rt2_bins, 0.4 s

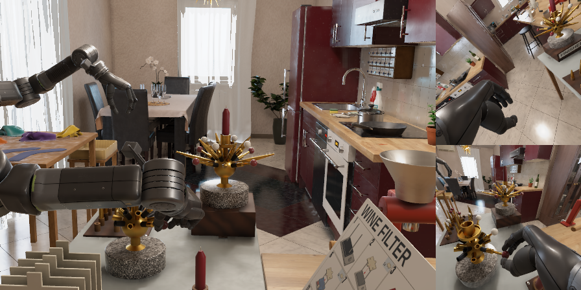R 528 -403 1046, -25 55 -80, 82 56 12, 12, tips 15 32 124, 24 59 126, 6 58 125, -10 42 59, -22 41 54. L 490 332 1183, 9 -2 -100, -98 18 -9, 26, tips 15 -26 125, 21 -67 125, 4 -67 125, -12 -67 122, -28 -70 109. Base. Camera 397 -1275 1391, 26 94 -20, 96 -26 2

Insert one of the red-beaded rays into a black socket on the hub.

0 129 128 130 128 130 128 207 128 125 128 128 132 129 128 132 128 128 128 128 128 128 128 128 128 128 128 128 128 187 128 128 128 128 128 128 128 128 128 128 128 128 128 128 128 128 128 128
